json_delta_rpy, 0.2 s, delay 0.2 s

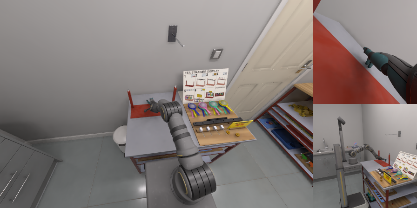R 689 98 816, 34 -1 -94, 94 -2 34, 0, tips 54 80 67, 19 68 88, 4 71 93. Base. Head -8 47. Camera 19 148 1553, 67 -9 -73, -14 -99 0

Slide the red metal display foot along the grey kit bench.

{"arm": {"position": {"x": 0.1, "y": -0.1, "z": -5.2}}}
